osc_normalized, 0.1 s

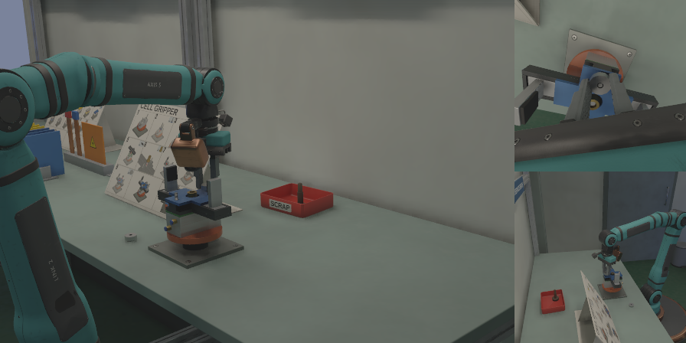R 458 121 151, 0 0 -100, 49 -87 0, 27. Camera -416 -1111 584, 62 74 -26, 76 -65 -4

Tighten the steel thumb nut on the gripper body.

[0.000, 0.000, 0.000, 0.000, 0.000, 0.000, 1.00]
